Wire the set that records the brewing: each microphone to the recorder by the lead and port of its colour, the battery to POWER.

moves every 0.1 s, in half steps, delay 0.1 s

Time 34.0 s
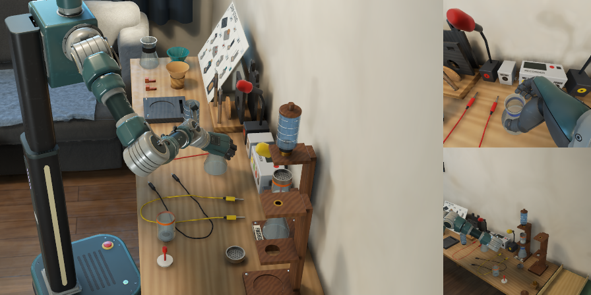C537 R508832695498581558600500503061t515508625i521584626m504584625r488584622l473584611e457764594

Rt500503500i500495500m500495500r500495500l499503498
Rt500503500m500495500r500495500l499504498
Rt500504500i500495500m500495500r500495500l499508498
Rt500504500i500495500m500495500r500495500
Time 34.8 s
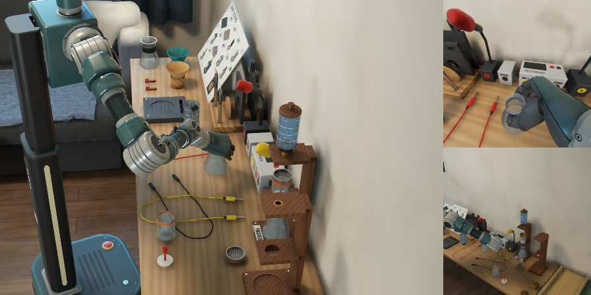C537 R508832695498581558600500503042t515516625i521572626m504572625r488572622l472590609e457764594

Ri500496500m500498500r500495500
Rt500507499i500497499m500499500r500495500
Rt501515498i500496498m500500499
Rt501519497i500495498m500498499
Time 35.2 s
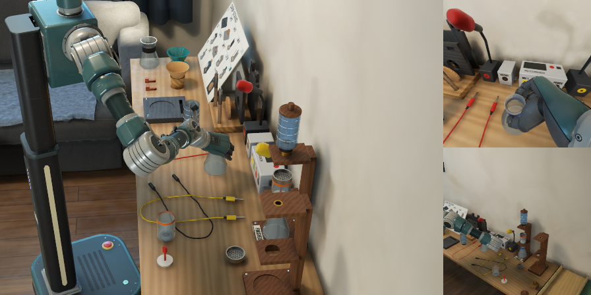C537 R508832695498581558600500503038t515515624i521568626m504569625r488566622l472590609e457764594

R496492502t501515497i500493498m500496498
R495482503t501514498i499491498m500494498r500497499
R483478515502502499500t501513498r500498499
R463482534t501508499i500493499m500495499e502512508
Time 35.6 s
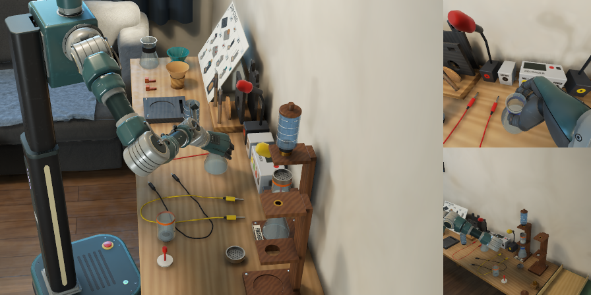C537 R508831695498582558600500503035t515520624i521570625m504571625r488565622l472590609e457763594

R445488552t501510499i500493499
R437492558t501512499
R433496560t501514498i499492498r500501500
R435498559r500499500
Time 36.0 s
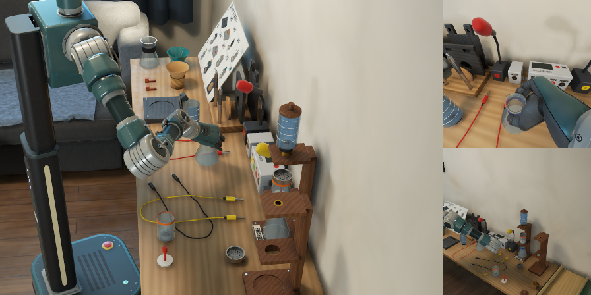C537 R498828705499581558600500502036t515519624i521569626m504570625r488563621l472590609e456769597

R435500559
R435500559t502514497i500492498r500499500e487548542
R435498559m500495498e487548546
R436498560e484550548
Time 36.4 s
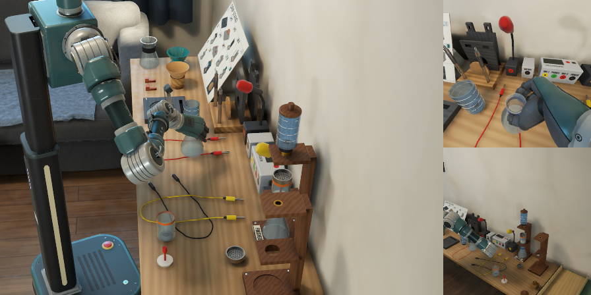C537 R485828717499581558600500502035t515519625i521569625m504570625r488563621l472590609e453781606

R433498560
R435496559
R435498559
R435500559e474542560
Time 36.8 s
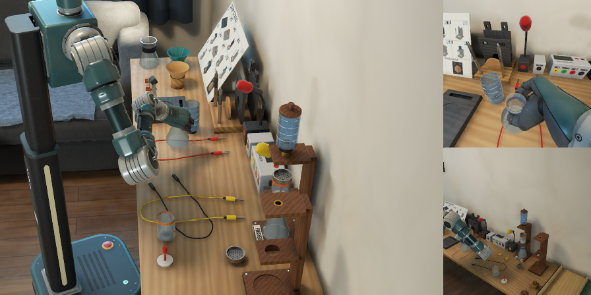C537 R471828730499581558600500502035t515519624i521569625m504570625r488563621l472590609e448792617

R435500559e475538562
R436498560e469536564
R442502553e468530556
R451508542e473522545
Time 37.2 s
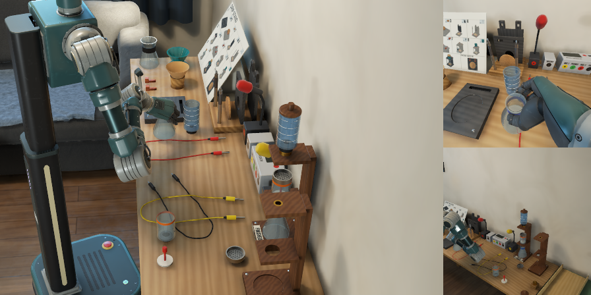C537 R458828742499581558600500502035t515519624i521569625m504570625r488563621l472590609e441801631

R469514527
R484518512t500513498
R496516504501500502500
hold
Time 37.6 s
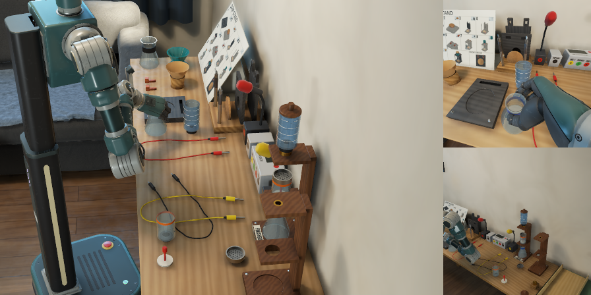C537 R451830748499581558600500502035t515519624i521569625m504570625r488563621l472590609e437805638

hold
hold
Rt500507499i500496499m500498499
Rt501500500i500500501m500499500
Rt500499500i500501500m500501500r500501500l500501500
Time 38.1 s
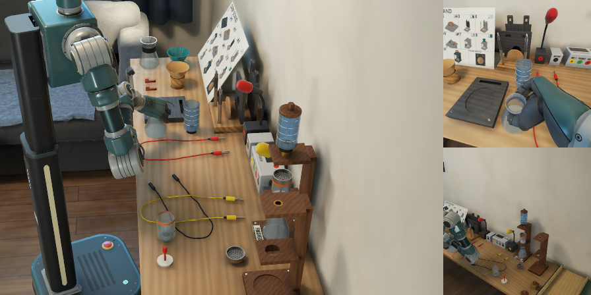C537 R451832749498581559600501502036t515519624i521569625m504570625r488563621l472590609e436805638

Rt500498500i500502500m500502500r500502500l500502499
Rt500498500i500502499m500503500r500503500l500503499
Rt500498500i500503500m500503500r500504500l500504499
Rt500493500i500510500m500509500r500513500l500508497
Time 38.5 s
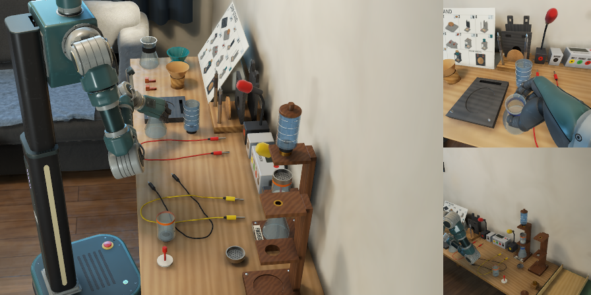C537 R451831749498581559600501502041t515516624i521572625m503573625r488565621l472591609e436805638

Rt500488500i500515500m500514500r500521500l500509496
Rt500491500r500519500l500508496
Rt500496500r500511500
Rl500501500
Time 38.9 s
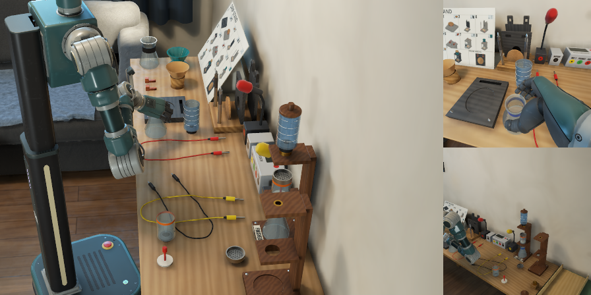C537 R451832749498581559600501502065t514506625i521586625m503586625r488586621l472599605e436805638

Rl499500500
R498496496l500499500
R498488492l500498501
R498476483l500497501
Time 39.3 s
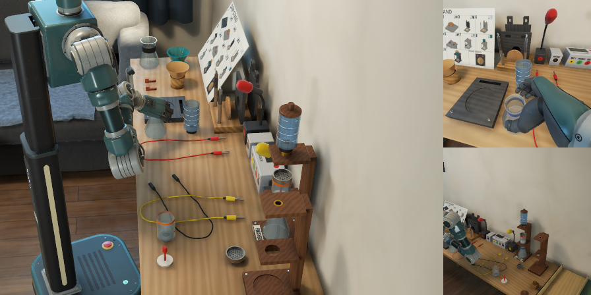C537 R451831748498581559600501502066t514506625i521587625m503587625r488587621l472598605e436805637

R498462474l500496502
R498450470
R497440470l500496502e514490484
R498434474e518492491
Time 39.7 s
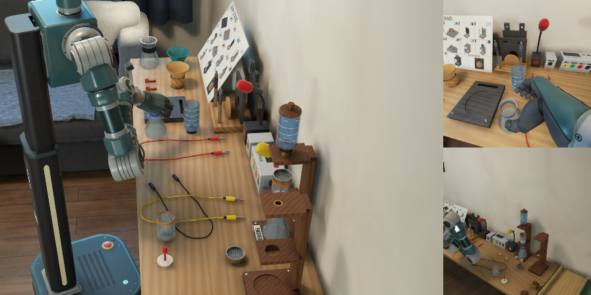C537 R451822742498581559600501502066t514506625i521587625m503587625r488587621l472594607e437803634

R500432482l500496501e514496502
R499444489e509500509
R497460495e507500510
R496478497
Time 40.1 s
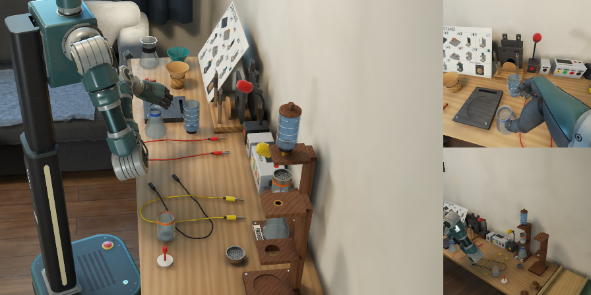C537 R451809738498581559600501502066t514506625i521587625m503587625r488587621l472589609e440802633

hold
hold
Rl500499501
hold
Rl501500500
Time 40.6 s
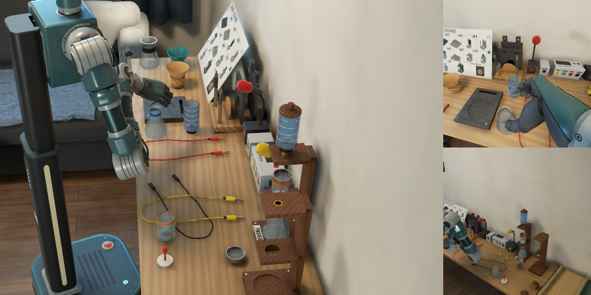C537 R451807738498581559600501502066t514506625i521587625m503587625r488587621l472590609e440803634

hold
Rl500501500
hold
hold
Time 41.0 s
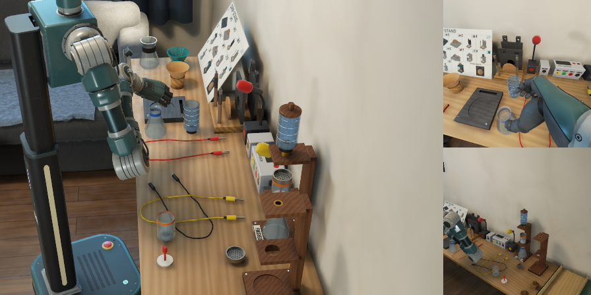C537 R451807738498581559600501502066t514506625i521587625m503587625r488587621l473587610e440803634

Rt501499500i500501500m501499500
Rt500495500i498506500m501489498r500494499l500499500
R499500503t500489500i496512500m501466480r500473490l502481502
Rt500485499i495516499m501460462r502455467l506458489
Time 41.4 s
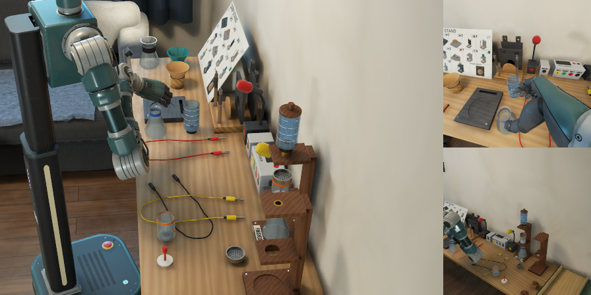C537 R451807738498581559600501502067t515504625i520591626m504581624r488584621l473588609e440803634

R496500502t501486498i496512498m502470458r503461453l507452466
Rr502480461l503470453
Rt500496499m501497488l501491465
R498500501m500499494l500501482
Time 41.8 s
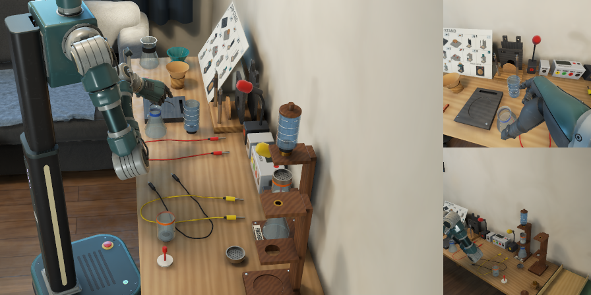C537 R451808738498581559600501502070t515488623i515605624m506543580r490540573l479537571e440803634

Rm500500495r500500495l501500495
Rr500500498l501500498
Rr500500498l500500498
Rr500500498
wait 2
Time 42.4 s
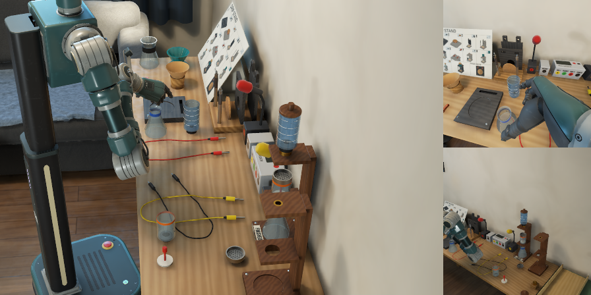C537 R451808738498581559600501502071t515487623i515605624m506543574r490539568l479539560e440803634

Rr500501499
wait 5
R504502494499504498500t500510502i500489502
R510506484499510498500t500516501i500484500
R520514468497520499500t500516499i500484496
R529518455497528499500t500511494i500488489
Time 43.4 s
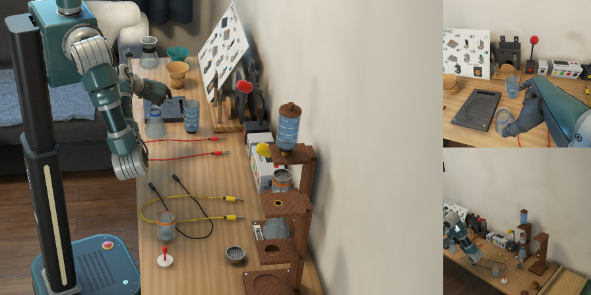C537 R452808737501581558600500499058t515496625i515595625m506543574r490540566l478539560e440802633

R535524445497534499500t500510488i500488484e485492465
R540526440496536500500t501510484i501489487e488492466
R543526439496538500500t501510488i501490493e485494470
R541526439496540502500t501512493i501490498e482494473
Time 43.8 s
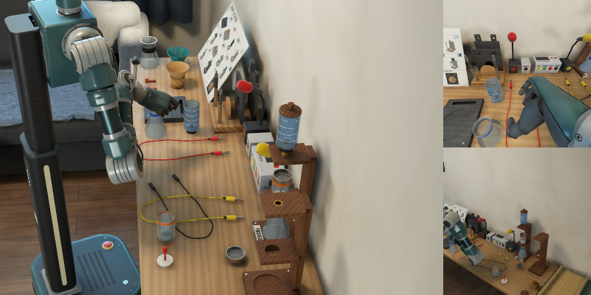C537 R461813725514582555597500476033t516512613i516577609m506543574r490540566l478539560e436801626

R541524439496540500500t501511498i501495500e484494477
R541526439496538500500t501505499i501495500e486494480
R543526439496538500500e487496482
R543526439496538502500e488498486
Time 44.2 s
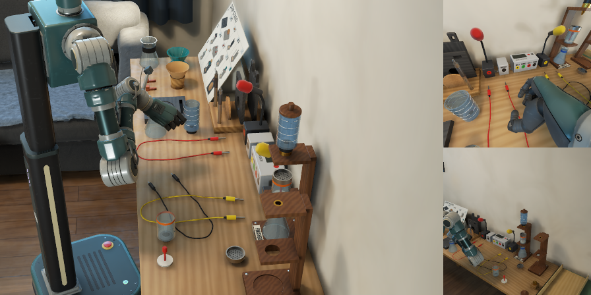C537 R471819711528584547586500449017t517524607i517569608m506543574r490540566l478539560e433800621

R544526440496540502500e491498491
R542526441496540500500t500502500e493498495
R542526441496538500500e494500496
R544526440496538502500t500503500e490502498
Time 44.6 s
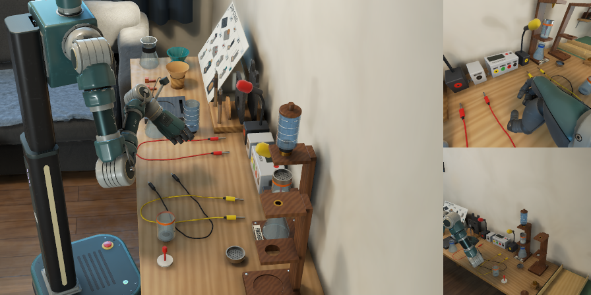C537 R481824698539585535568499427016t517524606i518567608m506543574r490540566l478539560e431799619

R544524440496538502500t500500499i500498500e475510508
R544524440496538502500t500502499i500496499m500500498r500500498l501501499e469514518
R542524441496540502500t500501500i500499500m500501500r500500499l501500500e466518526
R544524440498540501500t500504500i500497499m500500499r500500499l500500499e473516531
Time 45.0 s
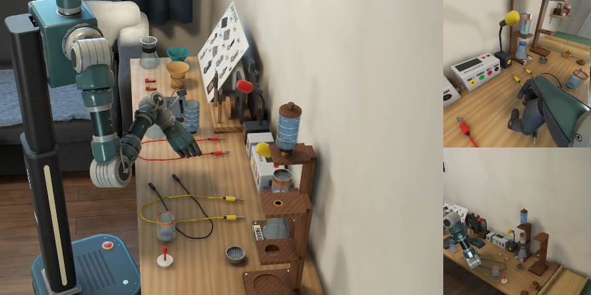C537 R491830684546586522545499411013t517526606i518565607m506543574r490540566l479539559e426801621

R544526440498538501500t500500501i500502501m500500501r500500501l500500501e475518539
R546526439496538502500m500500501e485518543
R547524441496538502500e492518551
R545522442496538502500e504514549
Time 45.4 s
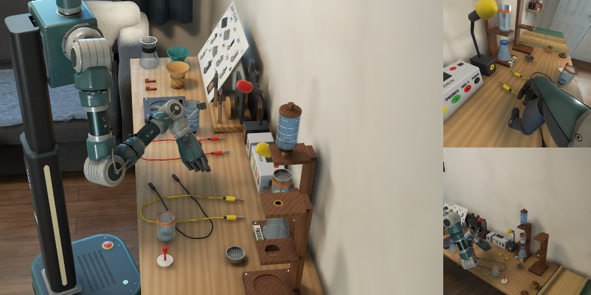C537 R501836670548587507518498402012t517528606i518566608m506543574r490540566l479539560e421805628

R541522447499536503500e520508537
R539520452499532503500
R527514464498524501500
R516508479498514501500
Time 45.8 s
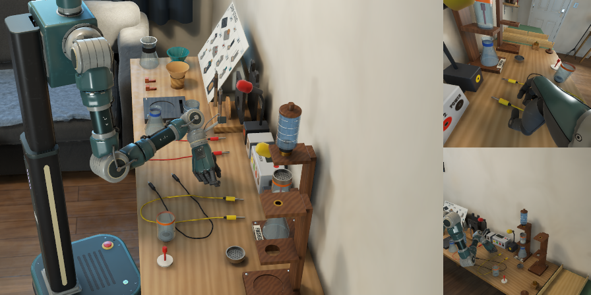C537 R511841658546588494492497400013t517527607i518566608m506543574r490540566l479539560e425807637

R506502490500506500500
hold
hold
R496498502499500498500
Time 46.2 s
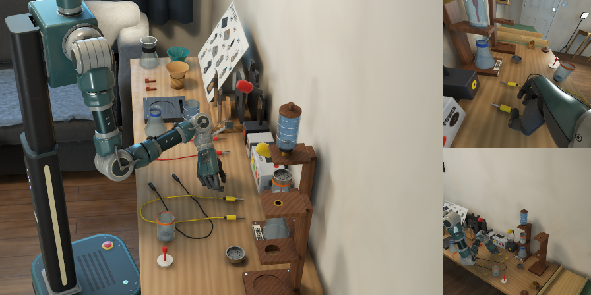C537 R513842655545589490485497401013t517527607i518566608m506543574r490540566l479539560e427807638

hold
hold
R504508498
R510518497500498500500
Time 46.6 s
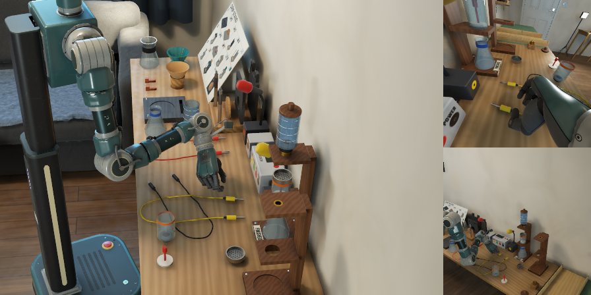C537 R513842655546588490485497401013t517527607i518566608m506543574r490540566l479539560e426807638

R518534496500496500500
R521546494500494500500
R519548493
R515542495500496500500
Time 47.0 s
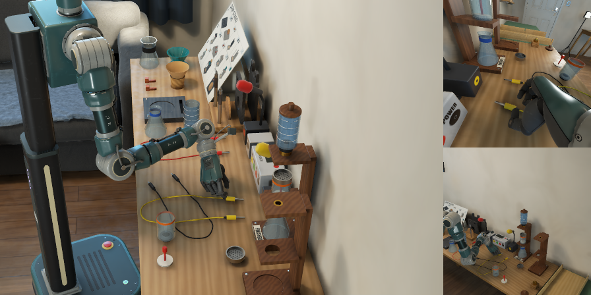C537 R517849654546589491488497401013t517527607i518566608m506543574r490540566l479539560e428807639

R508532498e510498497
R502522499
R498510501
hold
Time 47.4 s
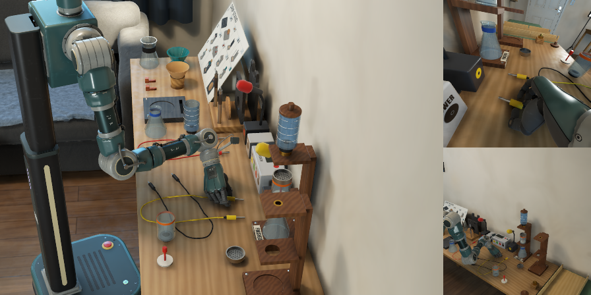C537 R520856653546588492489497401012t517527606i518566608m506543574r490540566l479539560e430807639

hold
R498504501
R498502501
hold
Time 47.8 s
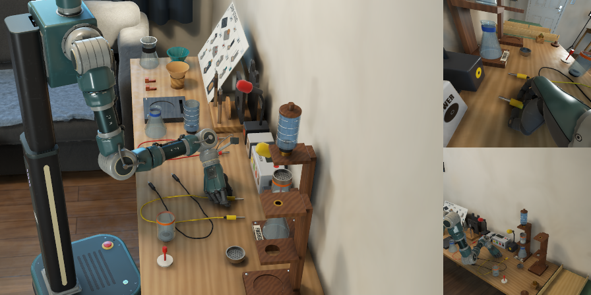C537 R520856653546588492489497401012t518528606i518566608m506543574r490540566l479539560e429807639

hold
Rt499499502
Rt500504501i501495500
Ri500495500
